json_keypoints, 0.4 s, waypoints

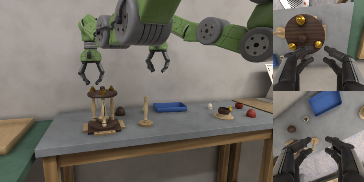R 543 -194 262, 0 0 -100, -80 -60 0, 37, tips 18 -27 147, 18 26 147, -18 26 147, -18 -26 147. L 665 110 213, 0 0 -100, 49 87 0, 27, tips 18 22 146, 18 -21 146, -18 -21 146, -18 21 146. Base. Camera -131 440 334, 79 -58 -20, -60 -80 -1
{"right": {"points": [542.5, -194.4, 381.8, 565.4, -177.0, 261.9, 520.0, -210.9, 261.7], "thumb": [18.4, -26.5, 146.7], "index": [18.4, 26.0, 146.7], "middle": [-18.4, 26.0, 146.7], "ring": [-18.4, -26.0, 146.7]}, "left": {"points": [665.5, 109.6, 332.7, 676.6, 130.2, 212.7, 653.7, 89.2, 212.8], "thumb": [18.4, 21.8, 145.7], "index": [18.4, -21.2, 145.7], "middle": [-18.4, -21.2, 145.7], "ring": [-18.4, 21.1, 145.7]}, "base": [0.0, 0.0, 0.000]}

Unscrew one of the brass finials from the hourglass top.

{"right": {"points": [542.7, -194.3, 381.7, 565.7, -176.9, 261.8, 520.1, -210.9, 261.7], "thumb": [18.4, -26.7, 146.7], "index": [18.4, 26.3, 146.8], "middle": [-18.4, 26.3, 146.8], "ring": [-18.4, -26.3, 146.8]}, "left": {"points": [663.6, 109.5, 305.8, 672.5, 125.8, 185.8, 654.0, 93.5, 185.8], "thumb": [18.4, 18.4, 146.4], "index": [18.4, -17.8, 146.4], "middle": [-18.4, -17.8, 146.4], "ring": [-18.4, 17.8, 146.4]}}
